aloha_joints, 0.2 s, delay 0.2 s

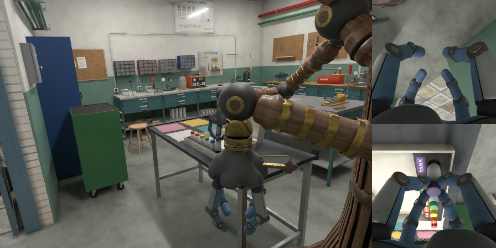R joints 42 48 -89 97 39 -93 32, 678 -145 137, 16 -7 -99, 93 34 12, 25, tips 0 -23 179, 22 0 179, 0 22 179, -23 0 178. L joints -40 -51 81 128 53 -107 -40, 231 624 229, 0 0 -100, -90 44 0, 56, tips 0 37 179, 38 0 179, 0 -38 179, -38 0 179. Torso joints 523. Base. Camera 53 1057 590, 57 -78 -26, -82 -58 -5
[-0.707, -0.888, 1.414, 2.241, 0.929, -1.869, -0.691, 0.29, 0.000, 0.037, 0.179, 0.038, 0.000, 0.179, 0.000, -0.038, 0.179, -0.038, 0.000, 0.179, 0.737, 0.840, -1.550, 1.697, 0.676, -1.629, 0.564, 0.13, 0.000, -0.023, 0.179, 0.022, 0.000, 0.179, 0.000, 0.022, 0.179, -0.023, 0.000, 0.178, 0.523, 0.000, 0.000, 0.000]

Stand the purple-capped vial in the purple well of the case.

[-0.706, -0.888, 1.414, 2.240, 0.929, -1.869, -0.691, 0.29, 0.000, 0.038, 0.179, 0.039, 0.000, 0.179, 0.000, -0.037, 0.178, -0.038, 0.000, 0.179, 0.741, 0.840, -1.551, 1.696, 0.675, -1.626, 0.560, 0.05, 0.000, -0.010, 0.172, 0.005, -0.001, 0.170, 0.001, 0.005, 0.170, -0.006, -0.001, 0.170, 0.523, 0.000, 0.000, 0.000]
